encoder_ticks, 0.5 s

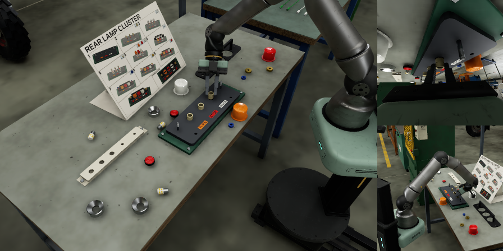R joints 27 40 4 98 40 67 44, 539 -67 54, 1 67 -74, -100 1 0, 21. Torso joints 462. Base. Camera 566 834 810, 5 -69 -73, -100 -7 1
2351,2499,2096,3164,2497,2805,2544,21,462,0,0,2048

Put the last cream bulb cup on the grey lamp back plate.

2351,2510,2096,3166,2500,2796,2536,10,462,0,0,2048
